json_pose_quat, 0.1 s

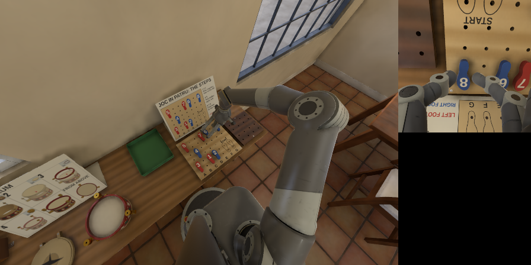R 355 527 884, -2 0 -100, -100 -3 2, 25, tips 0 -26 176, 30 119 162, 0 23 178, -30 124 157. Base. Head 56 62. Camera -24 210 1686, 26 38 -89, 83 -56 0
{"arm": {"position": [0.355, 0.527, 0.884], "rotation": [0.006, 0.717, -0.697, -0.009], "gripper": 0.025, "thumb": [0.000, -0.026, 0.176], "index": [0.030, 0.119, 0.162], "middle": [0.000, 0.023, 0.178], "ring": [-0.030, 0.124, 0.157]}, "base": [0.000, 0.000, 0.000], "head": [0.978, 1.090]}

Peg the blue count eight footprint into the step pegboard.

{"arm": {"position": [0.355, 0.523, 0.889], "gripper": 0.036, "thumb": [0.000, -0.034, 0.176], "index": [0.030, 0.123, 0.158], "middle": [0.000, 0.032, 0.178]}, "head": [0.976, 1.089]}
